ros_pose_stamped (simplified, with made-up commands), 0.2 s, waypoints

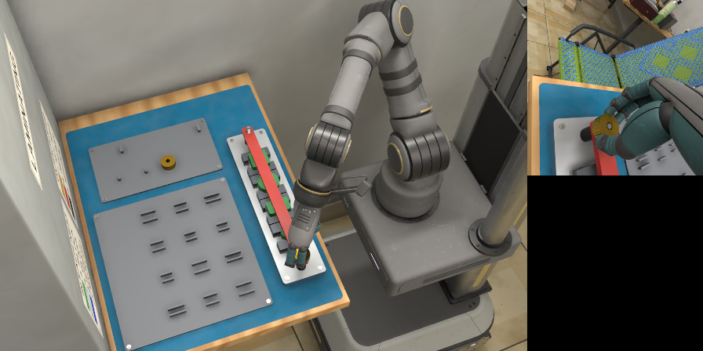R 366 145 883, 0 -1 -100, 72 70 -1, 23, tips 12 23 104, 20 58 105, 5 58 105. Base. Camera 614 655 1980, -18 -52 -83, -94 33 0
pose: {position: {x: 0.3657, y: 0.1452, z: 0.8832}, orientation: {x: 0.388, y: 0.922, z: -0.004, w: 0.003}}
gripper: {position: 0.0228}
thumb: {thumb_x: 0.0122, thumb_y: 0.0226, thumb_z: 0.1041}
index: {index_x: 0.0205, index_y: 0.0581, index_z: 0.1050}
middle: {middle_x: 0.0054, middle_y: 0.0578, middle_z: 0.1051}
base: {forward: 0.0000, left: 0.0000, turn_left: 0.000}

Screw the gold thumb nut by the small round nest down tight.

pose: {position: {x: 0.3659, y: 0.1466, z: 0.8810}, orientation: {x: 0.657, y: 0.754, z: -0.005, w: -0.003}}
gripper: {position: 0.0080}
thumb: {thumb_x: 0.0140, thumb_y: 0.0364, thumb_z: 0.1001}
index: {index_x: 0.0192, index_y: 0.0510, index_z: 0.1038}
middle: {middle_x: 0.0052, middle_y: 0.0516, middle_z: 0.1027}
base: {forward: 0.0001, left: -0.0002, turn_left: 0.000}
